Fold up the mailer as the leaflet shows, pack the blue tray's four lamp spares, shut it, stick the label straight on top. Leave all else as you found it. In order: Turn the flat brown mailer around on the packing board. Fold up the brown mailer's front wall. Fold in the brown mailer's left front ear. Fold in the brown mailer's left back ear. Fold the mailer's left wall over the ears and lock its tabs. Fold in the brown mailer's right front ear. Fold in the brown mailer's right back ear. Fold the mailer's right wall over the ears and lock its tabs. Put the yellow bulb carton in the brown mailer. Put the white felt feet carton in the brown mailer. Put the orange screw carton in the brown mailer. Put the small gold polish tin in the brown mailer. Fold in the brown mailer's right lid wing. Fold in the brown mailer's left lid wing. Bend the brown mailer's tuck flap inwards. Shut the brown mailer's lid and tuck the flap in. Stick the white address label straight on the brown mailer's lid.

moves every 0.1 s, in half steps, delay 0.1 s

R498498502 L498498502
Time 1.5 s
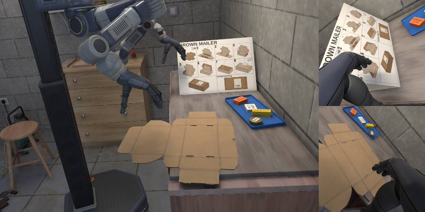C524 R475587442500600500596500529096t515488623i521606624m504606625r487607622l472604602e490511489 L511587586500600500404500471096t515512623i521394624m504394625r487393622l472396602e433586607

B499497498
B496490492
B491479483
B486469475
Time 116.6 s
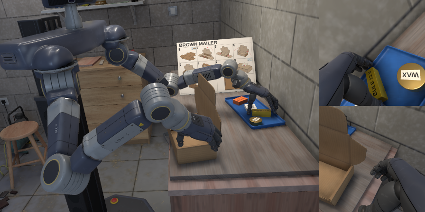C524 R516603409492590543599502514072t515504624i521591625m504590625r488591622l473592608e430601379 L600632505514599496405514528092t515507625i521400626m504400625r487399622l472399604e503609551

Li500510499r500511500l500509504
Lt500498499i500508499m500505500r500504500l500503501
Lt500503500i500504500m500499500r500502500l500503501
Lt500496501i500500501m500501500r500504500l500504501
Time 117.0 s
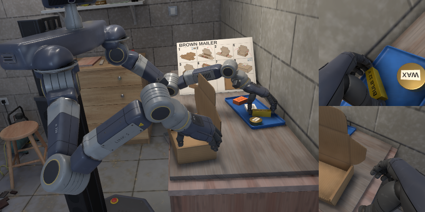C524 R516603409492590543599502514072t515504624i521591625m504590625r488591622l473592608e430601379 L600632505514599496405514528074t515499624i521409625m504410625r488410622l472408608e503609551

Lt500492501
Lt500493500i500501500
Lt500496500i500504500m500502500
Li500504500
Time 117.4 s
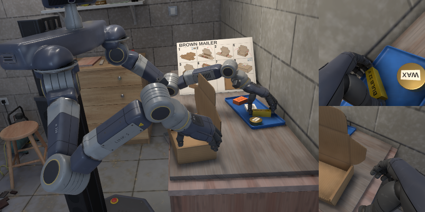C524 R516603409492590543599502514072t515504624i521591625m504590625r488591622l473592608e430601379 L600632505514599496405514528073t515497625i521409626m504409625r488414622l473415610e503609551

L491486505496508497500t500496500m500503500l500498499
L476464512487518494500i500503500
L455446523481526491500
L436440528480528488500
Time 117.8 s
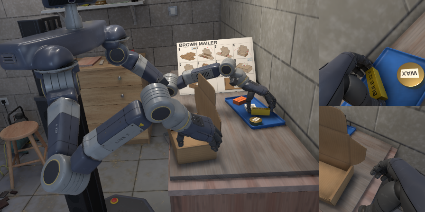C524 R516603408492590543599502514072t515504624i521591625m504590625r488591622l473592608e430601379 L598629506515598491408518534073t515498625i521410626m504410625r488414622l474416611e501611553

L422442529480530488500
L412446527480530488500t500494500i500503500m500503499r500501500
L408450525480530488500
L407452520480532486500
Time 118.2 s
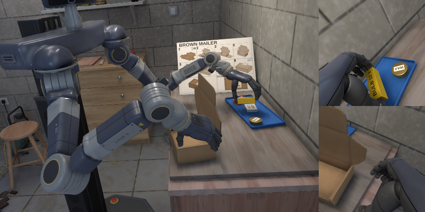C524 R516603409492590543599502514072t515504624i521591625m504590625r488591622l473592608e430601379 L582616511521594473419532549072t515498624i521410625m504410625r488414622l474417611e490619561

L406454518482532487500
L402456514482532487500e453524512
L399456507484532485500
L398456503486532485500
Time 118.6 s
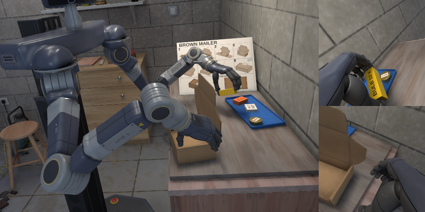C524 R516603409492590543599502514072t515504624i521591625m504590625r488591622l473592608e430601379 L562606514523587455436548560072t515498624i521411625m504411625r488415622l474417611e479625563

L397456494488532486500
L398458488492530486500
L398460480498526487500
L400460470506524491500
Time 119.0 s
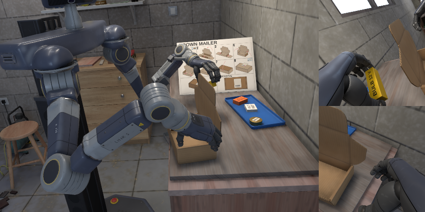C524 R516603409492590543599502514072t515504624i521591625m504590625r488591622l473592608e430601379 L540596512521580444457559568072t515498624i521411625m504411625r488415622l474417611e471629562

L402464459511520494500
L406468447519518497500
L414478432526514500500e554474517
L427492420532508503500e577458513
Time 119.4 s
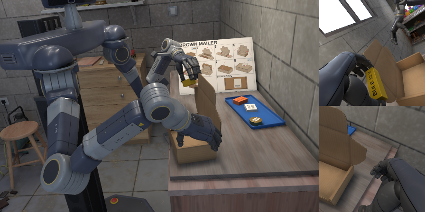C524 R516603409492590543599502514072t515504624i521591625m504590625r488591622l473592608e430601379 L519589503518583448472555578072t515498624i521411625m504411625r488415622l474417611e472629563

L442514411531504507500e581456492
L461538408531502509500
L480562417527502509500
L494580432521500508500
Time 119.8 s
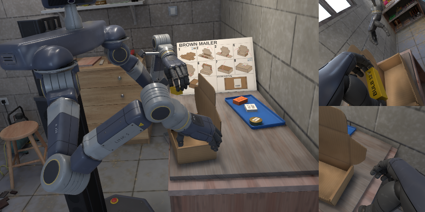C524 R516603409492590543599502514072t515504624i521591625m504590625r488591622l473592608e430601379 L506592485512594469473533590072t515498624i521411625m504411625r488415622l474417611e488620561

L499592447515500507500
L503602462511500506500
L506604475509500506500
L504600487508500503500
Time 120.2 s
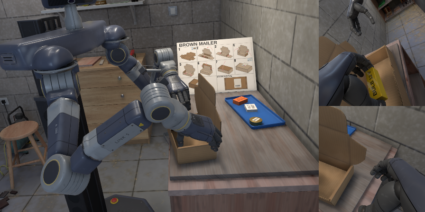C524 R516603409492590543599502514072t515504624i521591625m504590625r488591622l473592608e430601379 L506612473506598482472519594072t515498624i521411625m504411625r488415622l474417611e483625555

L503584494e433530503
L500562498502500500500e449520501
L500536500e470510497
L498514502502500500500e486504498
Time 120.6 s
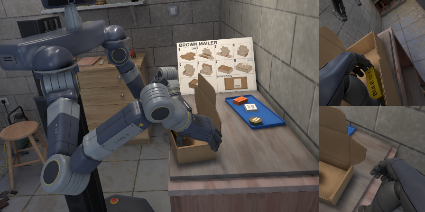C524 R516603409492590543599502514072t515504624i521591625m504590625r488591622l473592608e430601379 L507630471505599486472515595072t515498624i521411625m504411625r488415622l474417611e469632555

Le498500500
hold
hold
Lt500497500i500502500m500501500l499498500
Lt499500500i500501500m500501500l500499500
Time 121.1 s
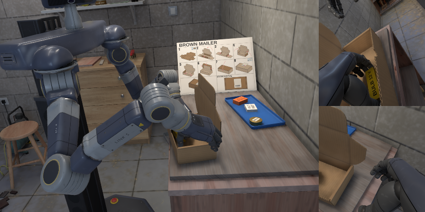C524 R516603409492590543599502514072t515504624i521591625m504590625r488591622l473592608e430601379 L507632471504599487472514595072t515498624i521411625m504411625r488415622l474417611e467632555

Lt500502500i500498500m500498500r500498500l500499500
Lt500503500i500497500m500497500r500497500l500498499
Lt500503500i500495500m500495500r500495500l500497499
Lt500506500i500493500m500493500r500489500l500491497
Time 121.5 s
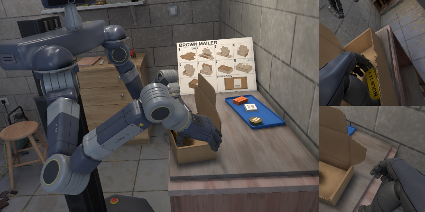C524 R516603409492590543599502514072t515504624i521591625m504590625r488591622l473592608e430601379 L507632471504599487472514595077t515500624i521408625m504408625r488413622l474416611e468632555

Lt500504500r500489500l500492497
Ll499488496
Ll499493497
Ll498493497
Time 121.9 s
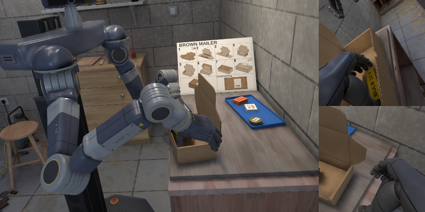C524 R516603409492590543599502514072t515504624i521591625m504590625r488591622l473592608e430601379 L507632471504599487472514595088t515505624i521402625m504402625r487402622l474408608e468632555

Ll499495498
hold
hold
L500496502
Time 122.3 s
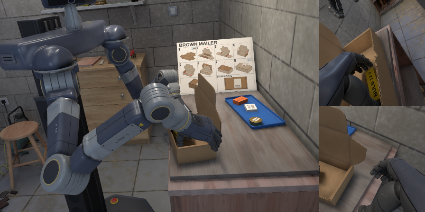C524 R516603409492590543599502514072t515504624i521591625m504590625r488591622l473592608e430601379 L507632471504599487472514595088t515505624i521402625m504402625r487401622l473402606e468632555

L500482502
L500460502
L500434502496502499500
L499412506489506494500
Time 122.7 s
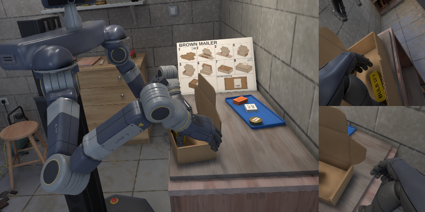C524 R516603409492590543599502514072t515504624i521591625m504590625r488591622l473592608e430601379 L507626471504599487472514595088t515505624i521402625m504402625r487401622l472401605e472631555

L500400512485508491500
L503398517486508489500
L509398520486508489500e565454513
L516400523486510489500
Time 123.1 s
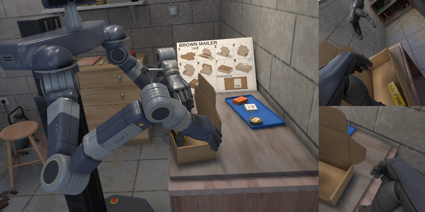C524 R516603409492590543599502514072t515504624i521591625m504590625r488591622l473592608e430601379 L508604473510597476479526594088t515505624i521402625m504402625r488401622l472401605e486623556

L525404529488510488500
L533410532492508486500
L543418536494508487500
L556426540498508486500
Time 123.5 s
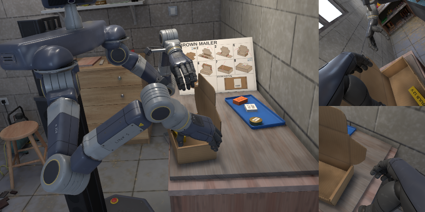C524 R516603409492590543599502514072t515504624i521591625m504590625r488591622l473592608e430601379 L514584479517593468488534593088t515505624i521402625m504402625r488401622l472401605e498612559

L570442543503508484500
L580462544507506485500
L586482545510506488500
L587500546514506488500
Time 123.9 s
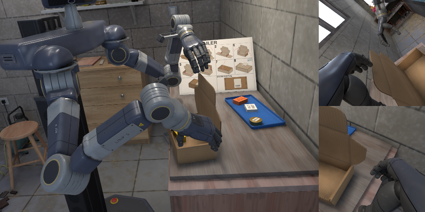C524 R516603409492590543599502514072t515504624i521591625m504590625r488591622l473592608e430601379 L531573488526592470497532595088t515505624i521402625m504402625r488401622l472401605e506601563

L587516546514506488500
L586528545514504488500e501484518
L582538543514504490500e499488518
L578544542514504490500
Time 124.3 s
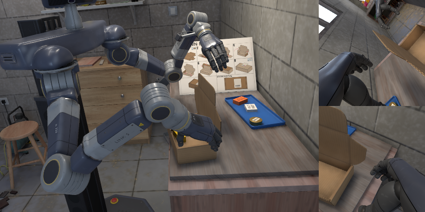C524 R516603409492590543599502514072t515504624i521591625m504590625r488591622l473592608e430601379 L550577498532592478503522598088t515505624i521402625m504402625r488401622l472401605e507596566

L576552540514504492500
L572556539511502494500
L570560539511502494500
L566564540509502493500
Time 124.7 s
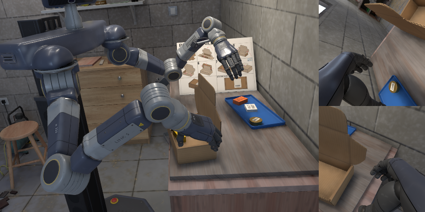C524 R516603409492590543599502514072t515504624i521591625m504590625r488591622l473592608e430601379 L567589507535593486507512599088t515505624i521402625m504402625r488401622l472401605e507595568

L564566540509502493500
L563570537509502495500
L559572537509502495500
L555576536507502495500
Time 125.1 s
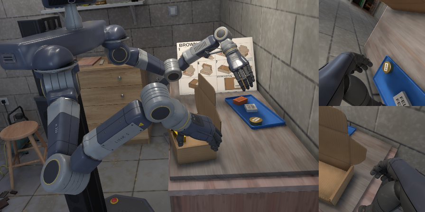C524 R516603409492590543599502514072t515504624i521591625m504590625r488591622l473592608e430601379 L582604515538592492509505599088t515505624i521402625m504402625r488401622l472401605e507596568

L549576533505502497500
L538572527505502497500
L523552518505502497500
L509522508
